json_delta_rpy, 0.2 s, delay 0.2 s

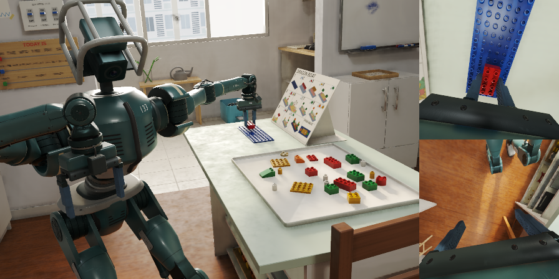R 343 -237 182, 0 0 -100, 0 100 0, 110. L -109 807 38, 0 0 -100, -53 -85 0, 31. Base. Camera 1091 -579 558, -70 65 -31, 69 72 -7

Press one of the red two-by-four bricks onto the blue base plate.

{"left": {"position": {"x": -0.4, "y": 1.4, "z": -2.5}, "grip": 0.00}}
